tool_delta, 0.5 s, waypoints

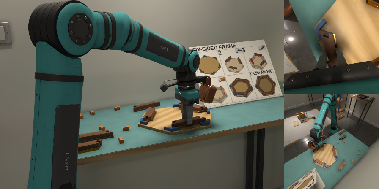R 146 416 1135, 0 100 0, -31 0 95, 29. Camera 455, -2 26 96, 100 6 0

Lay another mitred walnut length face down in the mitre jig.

R500500504500500500513
